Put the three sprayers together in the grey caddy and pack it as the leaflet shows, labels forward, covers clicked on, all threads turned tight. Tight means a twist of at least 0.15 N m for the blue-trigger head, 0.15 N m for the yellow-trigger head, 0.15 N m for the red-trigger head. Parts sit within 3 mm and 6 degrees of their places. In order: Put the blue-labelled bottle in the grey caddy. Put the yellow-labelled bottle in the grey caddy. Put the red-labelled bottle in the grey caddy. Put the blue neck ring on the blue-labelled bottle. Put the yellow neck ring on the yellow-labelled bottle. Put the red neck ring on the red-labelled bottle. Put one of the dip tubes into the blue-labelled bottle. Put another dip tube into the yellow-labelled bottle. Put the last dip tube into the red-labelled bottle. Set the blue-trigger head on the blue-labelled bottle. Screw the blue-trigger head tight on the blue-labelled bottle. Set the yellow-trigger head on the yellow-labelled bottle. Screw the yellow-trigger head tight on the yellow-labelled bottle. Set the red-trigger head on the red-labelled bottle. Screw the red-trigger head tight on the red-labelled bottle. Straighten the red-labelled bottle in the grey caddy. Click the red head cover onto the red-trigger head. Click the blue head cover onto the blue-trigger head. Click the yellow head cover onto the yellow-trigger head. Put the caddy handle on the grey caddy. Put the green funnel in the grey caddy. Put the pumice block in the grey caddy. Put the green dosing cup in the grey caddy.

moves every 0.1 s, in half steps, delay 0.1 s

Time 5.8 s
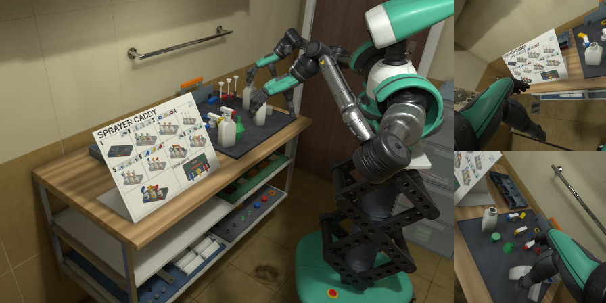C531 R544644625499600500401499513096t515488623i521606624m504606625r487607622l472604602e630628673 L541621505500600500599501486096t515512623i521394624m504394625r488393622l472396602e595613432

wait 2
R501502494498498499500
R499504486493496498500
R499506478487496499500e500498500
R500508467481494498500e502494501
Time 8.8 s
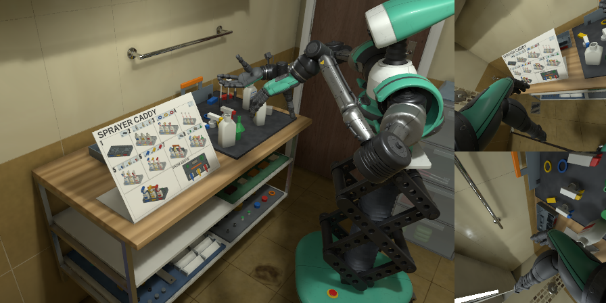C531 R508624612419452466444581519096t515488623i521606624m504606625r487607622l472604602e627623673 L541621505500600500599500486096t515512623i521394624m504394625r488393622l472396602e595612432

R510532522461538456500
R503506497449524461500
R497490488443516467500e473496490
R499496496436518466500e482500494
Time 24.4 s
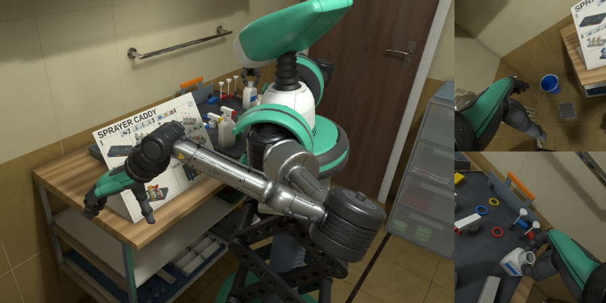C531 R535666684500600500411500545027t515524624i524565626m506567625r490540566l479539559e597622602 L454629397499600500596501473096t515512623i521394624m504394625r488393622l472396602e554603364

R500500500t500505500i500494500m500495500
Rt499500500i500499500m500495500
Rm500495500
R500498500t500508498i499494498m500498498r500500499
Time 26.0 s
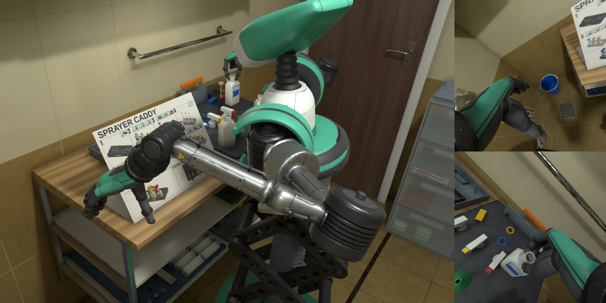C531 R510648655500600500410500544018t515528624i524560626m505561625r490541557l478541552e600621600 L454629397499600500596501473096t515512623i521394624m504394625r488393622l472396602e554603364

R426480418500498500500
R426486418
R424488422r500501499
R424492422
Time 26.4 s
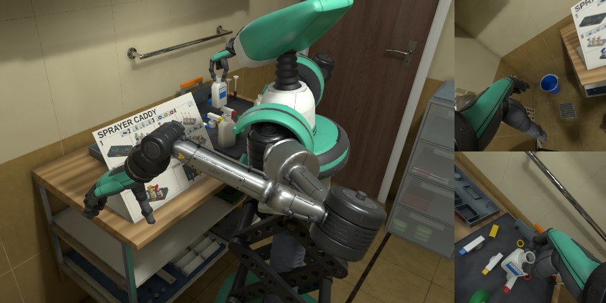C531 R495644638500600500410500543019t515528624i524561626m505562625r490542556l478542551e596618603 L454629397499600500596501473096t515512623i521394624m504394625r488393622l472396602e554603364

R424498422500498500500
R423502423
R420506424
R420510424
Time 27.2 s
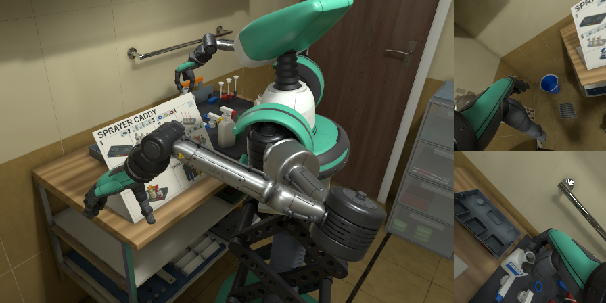C531 R462647605501600500409501541018t515528624i524561626m505562625r490543556l478542551e570610612 L454629398499600500596501473096t515512623i521394624m504394625r488393622l472396602e554603364

R422512425
R422508425
R424512422500498500500
R424510422
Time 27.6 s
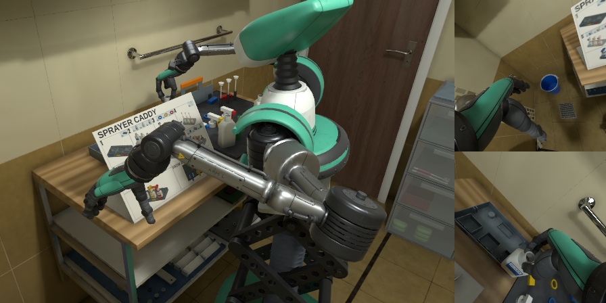C531 R446650589500600500409500541018t515528624i524561626m505562625r490543556l478542551e551605612 L454629397499600500596501473096t515512623i521394624m504394625r488393622l472396602e554603364

R424510422
R424510422e409484464
R425510420501498503500
R426506418
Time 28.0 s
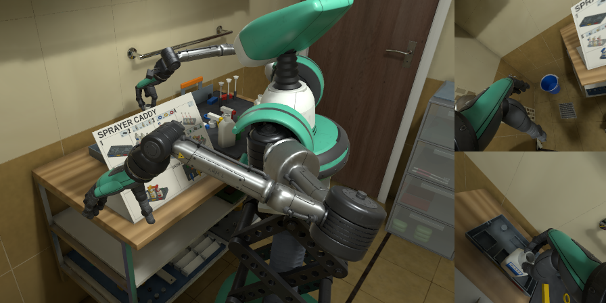C531 R430652572501600500408501540018t515528624i524561626m505562625r490543556l478542551e530602606 L454629397499600500596501473096t515512623i521394624m504394625r488393622l472396602e554603364

R428510419500498500500
R429510425500498500500
R443512441e439498447
R462516459
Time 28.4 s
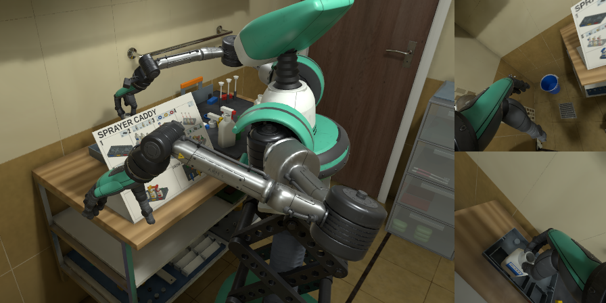C531 R415654556501600500408501538018t515528624i524561626m505562625r490543556l478542551e512602594 L454630397499600500596501473096t515512623i521394624m504394625r488393622l472396602e554602364

R481514481t502522493i498485494r500501500
R494510494
hold
R502502501
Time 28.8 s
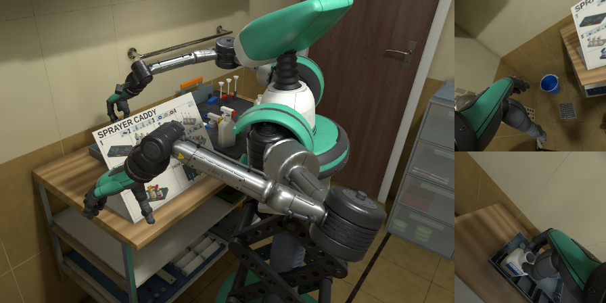C531 R411657552501600500408500538018t515528624i525560626m505561625r490543556l478542551e506603589 L454629397499600500596501473096t515512623i521394624m504394625r488393622l472396602e554603364

hold
hold
hold
hold
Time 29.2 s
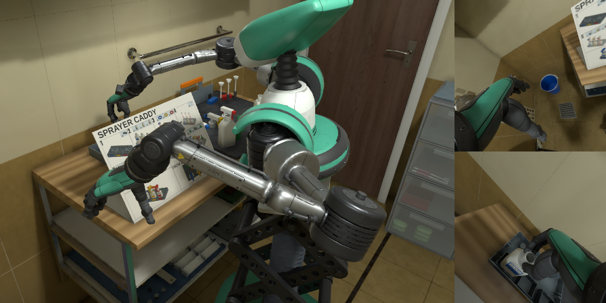C531 R411657552500600500408500538018t515528624i525560626m505561625r490543556l478542551e507603589 L454629397499600500596501473096t515512623i521394624m504394625r488393622l472396602e554603364

hold
R498504499498500503500
R497510498494502506500
R498516499
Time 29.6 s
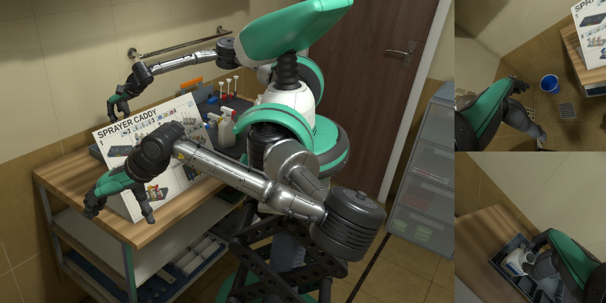C531 R411658552499600499408499538018t515528624i525560626m505561625r490543556l478542551e507603589 L454629397499600500596501473096t515512623i521394624m504394625r488393622l472396602e554603364

R498516499
R500512500
hold
Rt504523493
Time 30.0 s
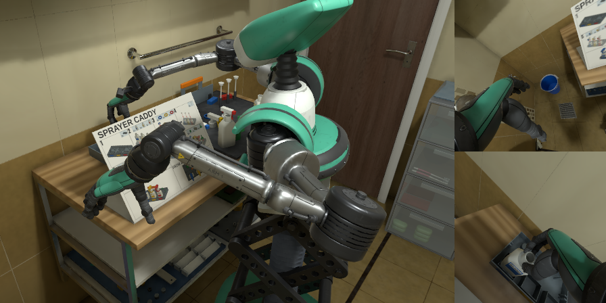C531 R410661551498600497408499539018t515528624i525560626m505561625r490543556l478542551e507605590 L454629397499600500596501473096t515512623i521394624m504394625r488393622l472396602e554603364

hold
R500500500
R501510498
R501520498
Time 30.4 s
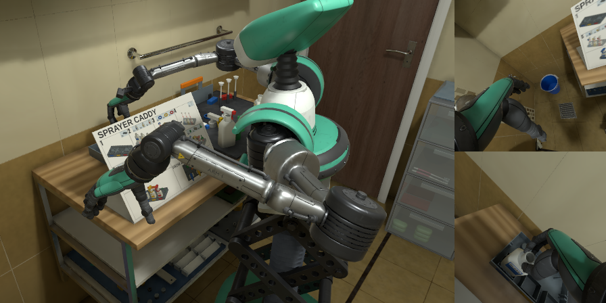C531 R410661551498600497408499539018t515527624i525560626m505561625r490543556l478542551e507605590 L454629397499600500596501473096t515512623i521394624m504394625r488393622l472396602e554603364

R500524500
R500524500
hold
R500504500
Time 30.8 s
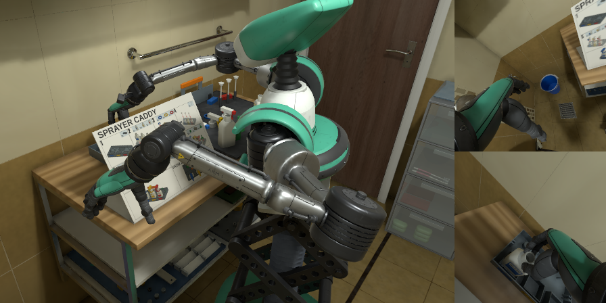C531 R410666551498600497408499539018t515527624i525560626m505561625r490543556l478542551e506607589 L454629397499600500596501473096t515512623i521394624m504394625r488393622l472396602e554603364

hold
hold
Rt502518495i497489496m500494497
R500498500t501506499i499496499m500498499
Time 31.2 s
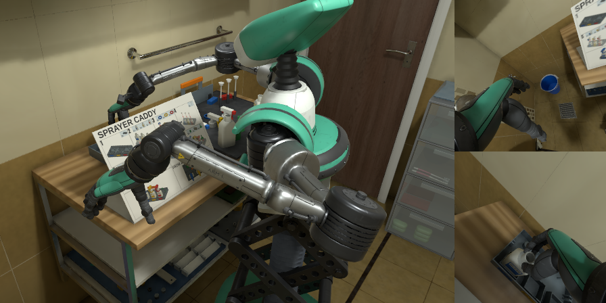C531 R410666551498600497408499539018t515527624i525560626m505561625r490543556l478542551e506607589 L454629397499600500596501473096t515512623i521394624m504394625r488393622l472396602e554603364

Rt500499500i500501500m500501500
Rt500499500m500501500
Rt500499500i500502500m500502500
R502494501500502500500t500499500i500502500m500502500
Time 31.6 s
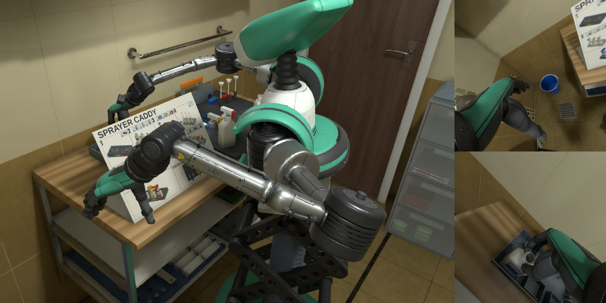C531 R410666551498600497408499539023t515525625i525562626m505563625r490543556l478542551e506607589 L454629397499600500596501473096t515512623i521394624m504394625r488393622l472396602e554603364

R506478506t500496500i500507500m500506500r500499501l500499501
R514460516500506500500t500491499i500513499m500511500r500500503l500500503
R537462539500514500500t500488499i499516499m500514500r500498506l500499504e535480531
R558476565500522500500t500492500i499511500m501511500r500499503l501497504e552480545
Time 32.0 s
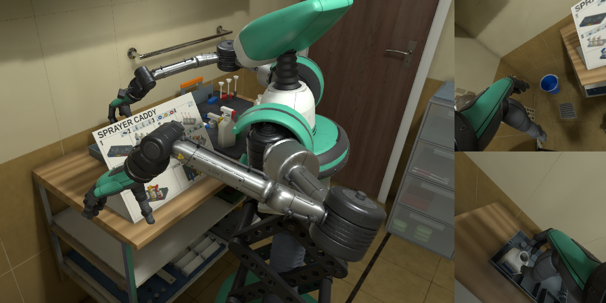C531 R412661554497600497409499542038t515519624i525572626m505571625r490543558l478542553e508606591 L454630397499600500596501473096t515512623i521394624m504394625r488393622l472396602e554603364

R571484580501526498500t500497500r500497504l501498505
R574484582501526498500i500501500r500499505
R573484579501526498500
R572484578501526498500r500500502l500500502
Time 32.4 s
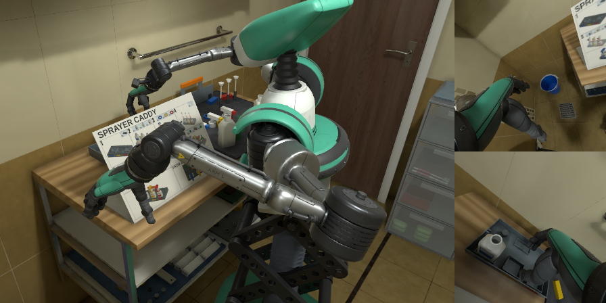C531 R427657570497600498418498558051t515514624i524580626m506580625r490540564l479539558e520603600 L454629398499600500596501473096t515512623i521394624m504394625r488393622l472396602e554603364

R573484579501526498500r500500501e573494534
R576486578499526497500
R578486575499528497500
R581490574499528497500
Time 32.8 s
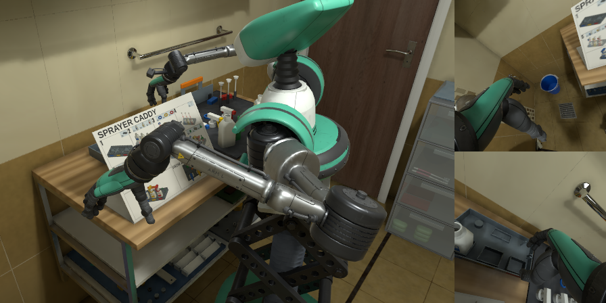C531 R442654586497600499431499572051t515514624i524580625m506580625r490540566l478539560e536603608 L454629397499600500596501473096t515512623i521394624m504394625r488393622l472396602e554602364

R580490572501528498500
R582490568502528497500
R586492566502528497500
R589492565501528498500
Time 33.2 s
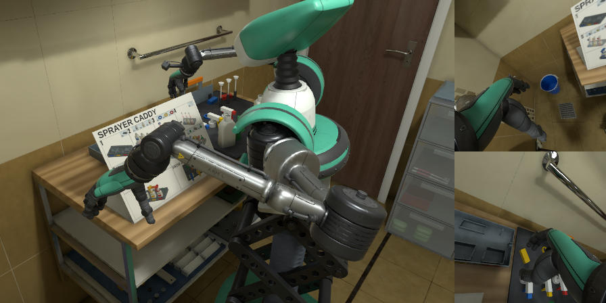C531 R459652601497600500447499585051t515514624i524580625m506580625r490540566l478539560e552605612 L454629398499600500596501473096t515512623i521394624m504394625r488393622l472396602e554602364

R590494563499528497500
R590496559499528497500
R592498557501528498500
R594498554501528498500e579526483
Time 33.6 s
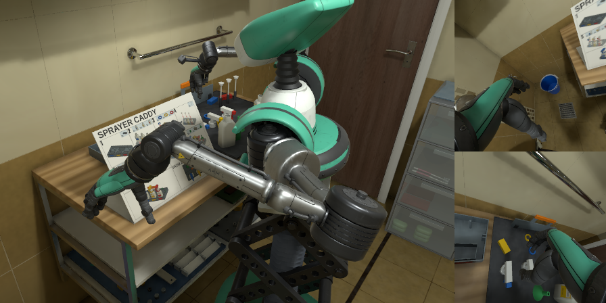C531 R478651614498600500465500594051t515514624i524580625m506580625r490540566l478539560e569609612 L454629398499600500596501473096t515512623i521394624m504394625r488393622l472396602e554602364

R595498552499528497500e575528478
R593500551499528497500e570528475
R594500549501528498500e567526471
R598502547501528498500e568526467
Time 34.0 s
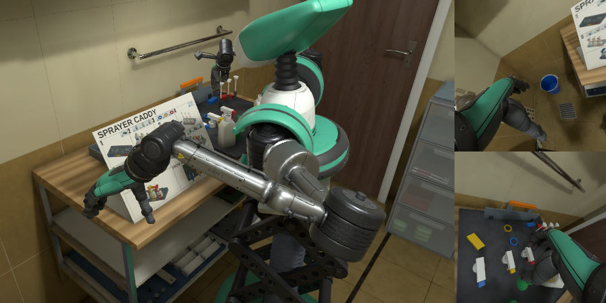C531 R497651625498600500485500599051t515514624i524580625m506580625r490540566l478539560e585615608 L454629397499600500596501473096t515512623i521394624m504394625r488393622l472396602e554603364

R600504544499528497500e566526463
R598506543499528497500
R599508538501526498500
R601510535501526498500
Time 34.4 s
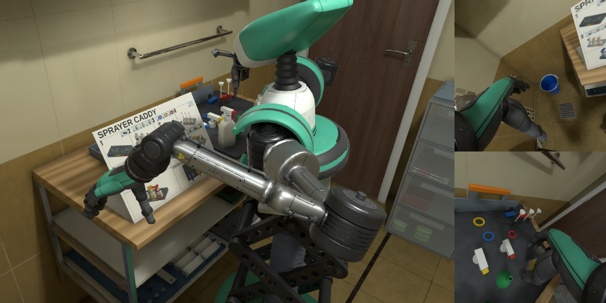C531 R518652635499600500505500600051t515514624i524580625m506580625r490540566l478539560e600620600 L454629397499600500596501473096t515512623i521394624m504394625r488393622l472396602e554603364

R602510533501528498500e555520450
R597512533499526497500e546520453
R580514527499522497500
R557516519501516498500
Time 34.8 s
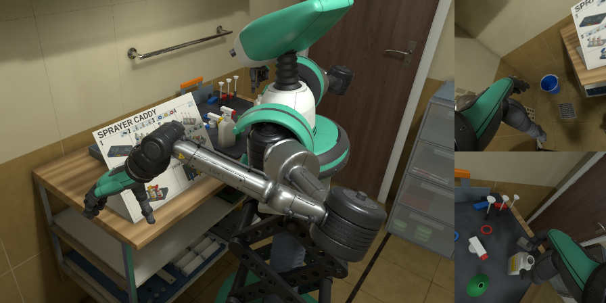C531 R539655642500600500523500597051t515514624i524580625m506580625r490540566l478539560e611624590 L454629397499600500596501473096t515512623i521394624m504394625r488393622l472396602e554603364

R529514511500508500500
R510512504
hold
R500502500
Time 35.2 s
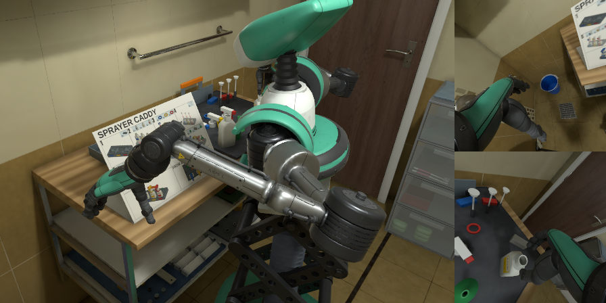C531 R544657644500600500529500596051t515514624i524580625m506580625r490540566l478539560e615625586 L454629397499600500596501473096t515512623i521394624m504394625r488393622l472396602e554603364

hold
hold
hold
R500510500t500505500i500495500m500495500
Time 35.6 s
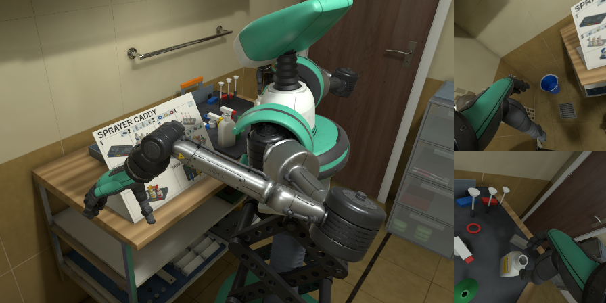C531 R544658644500600500528500596051t515514624i524580625m506580625r490540566l478539560e615625586 L454629397499600500596501473096t515512623i521394624m504394625r488393622l472396602e554603364

R500522500
R501530498t500505500i500495500m500495500
R501530498t500504500i500495500m500495500
R501528498501500498500t500504500i500495500m500495500
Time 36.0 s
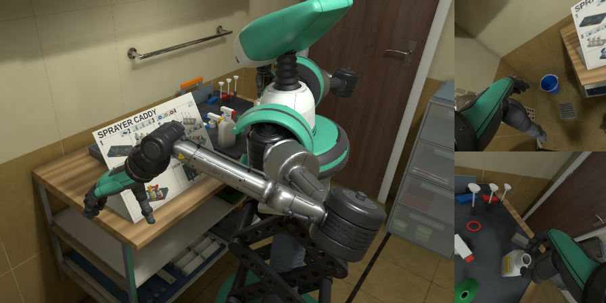C531 R544662644500600500528500596041t515519624i524574625m506575625r490540566l478539560e616625585 L454629397499600500596501473096t515512623i521394624m504394625r488393622l472396602e554603364

R500522500i500495500m500495500
R500512500t500504500i500495500m500495500
R500504500t500504500i500495500m500495500
Rt500504500i500495500m500495500e498506499
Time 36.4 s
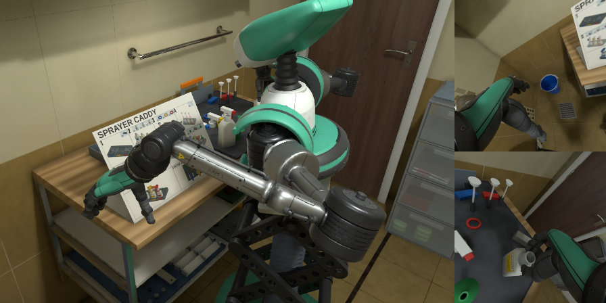C531 R544666644501600500528500596030t515523624i524568625m506568625r490540566l478539560e616624585 L454629397499600500596501473096t515512623i521394624m504394625r488393622l472396602e554603364

Rt500504500i500495500m500495500
Rt500504500i500495500m500495500
R500498500t499500500i500495500m500499500
R500490500t500505499i499498499m500498499
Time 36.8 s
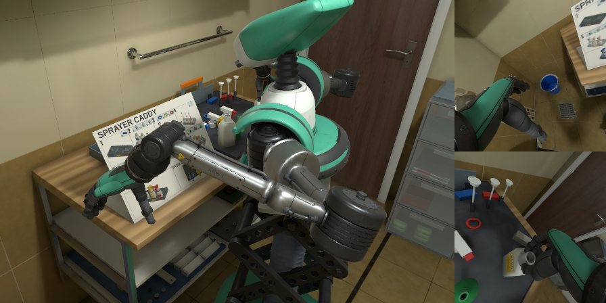C531 R544666644501600500529499596023t515525625i524563626m506564626r490540566l478539560e616625585 L454629397499600500596501473096t515512623i521394624m504394625r488393622l472396602e554603364

R497478501t501514496i499495498m500494497r500500498l501500498
R485460498500492500500t502522494i498492497m499491496r500500497
R468446494500480500500t502517496i499493498m499493497l501500497
R440446486499464502500m499492497r500500497l501500497e482502522
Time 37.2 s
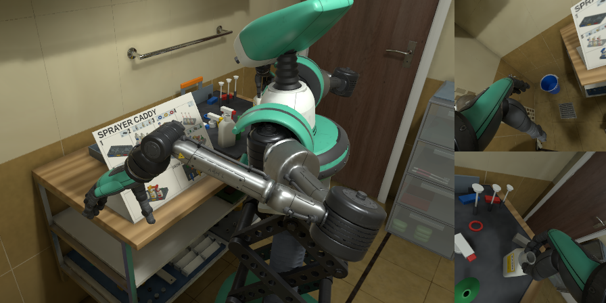C531 R542660643500600500525500597020t515528624i524562625m506563625r490540564l479539558e615625585 L454629398499600500596501473096t515512623i521394624m504394625r488393622l472396602e554603364

R416452483499450502500t501515496i499492498r500500497
R404456480500442500500m500491497r500500497l500500498
R402458479500440500500t501516495r500500497l500500498
R402460476499440502500t501518494i498491497m500490496l500500498e454490540
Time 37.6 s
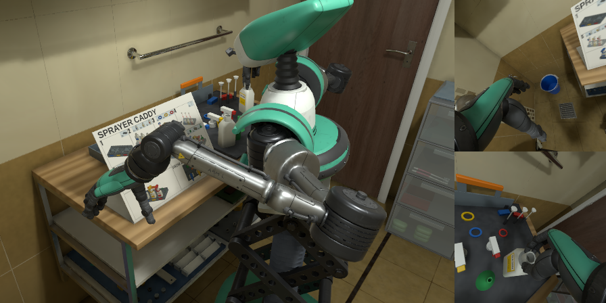C531 R525650639501600501489499599020t516528624i524561625m506563625r490540561l479539555e610623592 L454629397499600500596501473096t515512623i521394624m504394625r488393622l472396602e554603364

R402462476499440502500t501520493i498490496m500489495r500501497l500501498e455494538
R402468472499440502500t501521493m500488495l500501498
R402474465499442502500
R403484456499442502500r499501499l500501499
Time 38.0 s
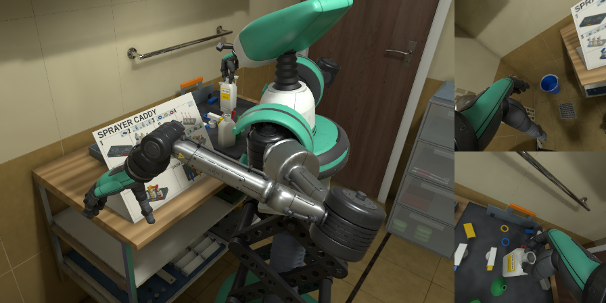C531 R505643634501600500448500585019t516528624i524561625m506563625r490541557l479540552e600621600 L454629398499600500596501473096t515512623i521394624m504394625r488393622l472396602e554603364

R404492449499444502500
R407500444499446502500
R411508439499448502500r500501499l500501499
R415518435499452502500
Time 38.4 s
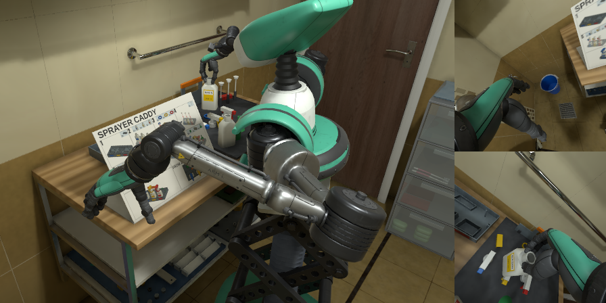C531 R485641622501600501419500558019t516528624i524561625m506563625r490541557l478541552e589616606 L454629397499600500596501473096t515512623i521394624m504394625r488393622l472396602e554603364

R420524431499454502500
R423526431499456502500
R424530429497456501500
R422530428497458501500
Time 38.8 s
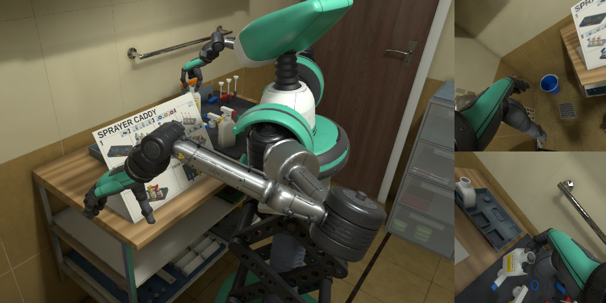C531 R468646608501600501404500528019t516528624i524561625m506563625r490542556l478542551e577611611 L454629397499600500596501473096t515512623i521394624m504394625r488393622l472396602e554603364

R421528430499458502500
R420524431499460502500e420478507
R419522430499462502500
R418516432499462502500
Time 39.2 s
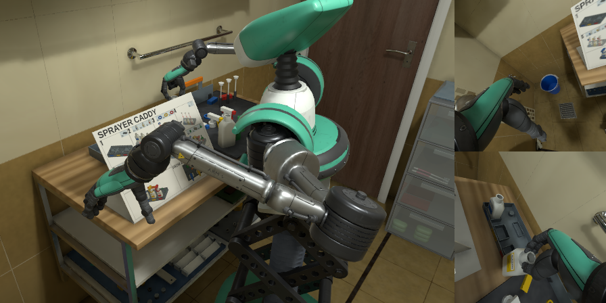C531 R452651593501600500400501498019t516528624i524561625m506563625r490542556l478542551e561608613 L454629398499600500596501473096t515512623i521394624m504394625r488393622l472396602e554603364

R417516434499462502500
R413510436499466502500
R416508438499468502500e404490473
R432510450499474502500
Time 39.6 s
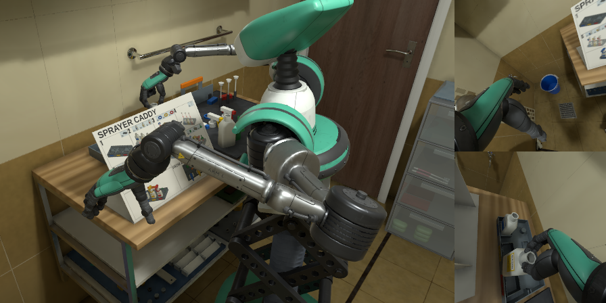C531 R434654579501600500404501472019t516528624i524561625m506563625r490542556l478542551e541605610 L454629398499600500596501473096t515512623i521394624m504394625r488393622l472396602e554602364

R450514466499482502500
R475514484
R493514496500498500500
R502508501
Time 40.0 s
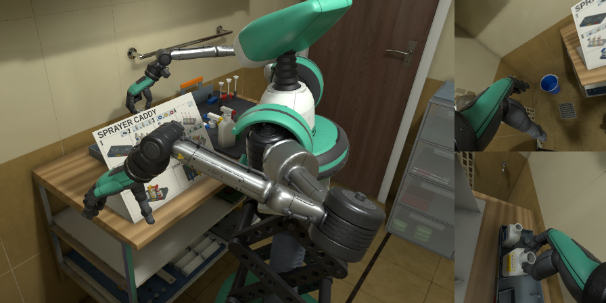C531 R425656572500600500408500461019t516528624i524561625m506563625r490542556l478542551e528605605 L454629397499600500596501473096t515512623i521394624m504394625r488393622l472396602e554603364

hold
hold
hold
R507506497503498507500t500521493r500501500
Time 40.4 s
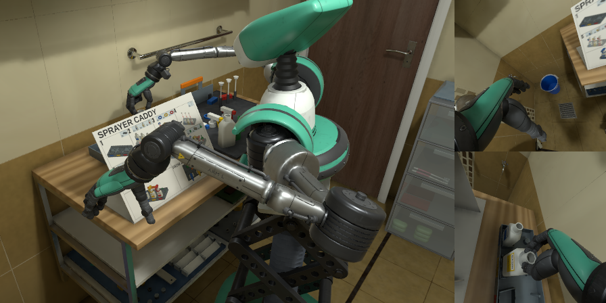C531 R425657572500600500408500461019t516528624i524561625m506563625r490542556l478542551e528605605 L454629397499600500596501473096t515512623i521394624m504394625r488393622l472396602e554603364

R513514494505496510500
R512520496
R506520499
R500514500
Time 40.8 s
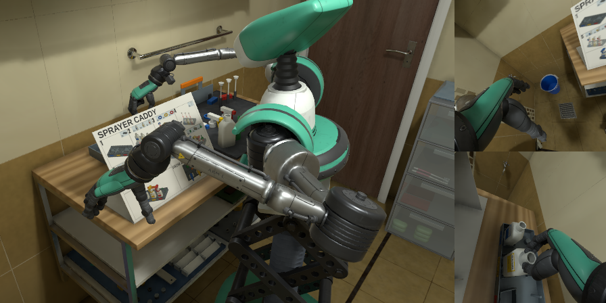C531 R427660572496600502409497459019t515528624i524561625m506563625r490543556l478542551e531606607 L454629397499600500596501473096t515512623i521394624m504394625r488393622l472396602e554603364

hold
hold
hold
hold
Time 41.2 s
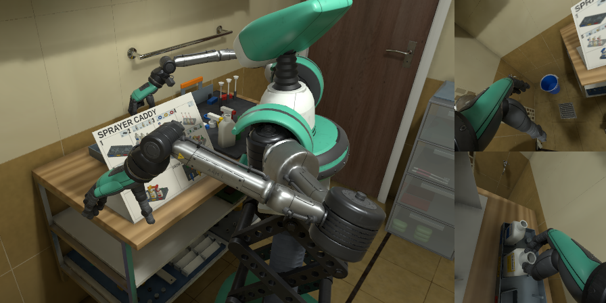C531 R427662572496600502409497459019t515528624i524561625m506563625r490543556l478542551e531607607 L454629397499600500596501473096t515512623i521394624m504394625r488393622l472396602e554603364

R500508500500502500500
R501520498500504500500
R501526498500504500500
R501524498
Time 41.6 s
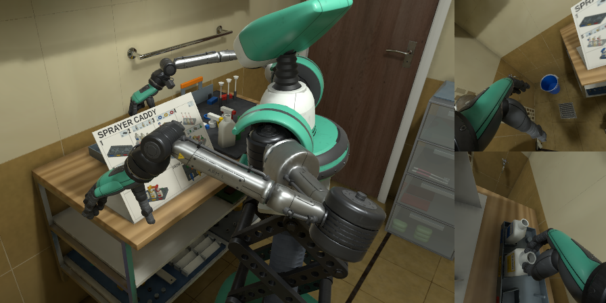C531 R427664571496600502408497461019t515528624i524561625m506563625r490543556l478542551e531607607 L454629397499600500596501473096t515512623i521394624m504394625r488393622l472396602e554603364

R500514500
hold
hold
Rt501516495i499493498m500491496
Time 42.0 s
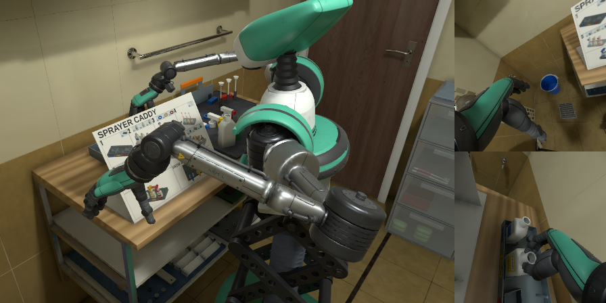C531 R427667572496600502408497462019t514528624i524561625m506563625r490543556l478542551e530609607 L454629397499600500596501473096t515512623i521394624m504394625r488393622l472396602e554603364

R502500501t500506499i500498500m500497499
Rt500499500i500501500m500501500
Rt500499500i500501500m500501500
R500500500t500499500i500502500m500502500
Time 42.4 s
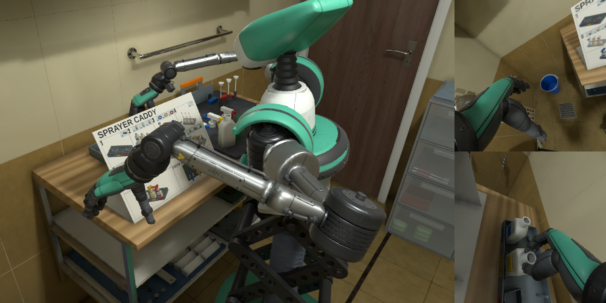C531 R427666572496600502408497462022t514526624i524562625m506564625r490543556l478542551e531609607 L454629397499600500596501473096t515512623i521394624m504394625r488393622l472396602e554603364

R500496500t500498500i500502500m500502500
R505476503t500495500i500507500m500506500r500499501l500499501
R512456510500498500500t500490500i500513500m500512500r500498504e516480505
R539446529500492500500t501489500i500514500m500513500r500499504l501498505
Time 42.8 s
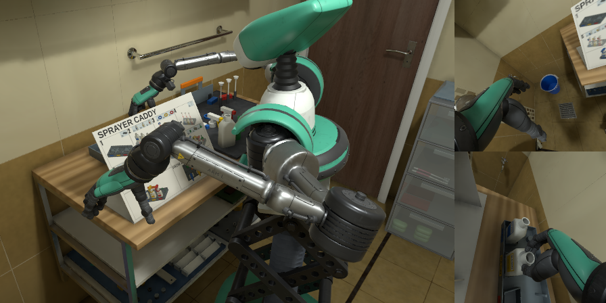C531 R428664572496600502408497462030t514523624i524567625m506569626r490542557l478541551e531608607 L454630397499600500596501473096t515512623i521394624m504394625r488393622l472396602e554603364

R563446546500484500500r500499507l501499503
R576450559498482499500i500505500m500503500l501499506
R578450560498482499500t500499500r500499505
R582456558498480499500r500500502l500499504
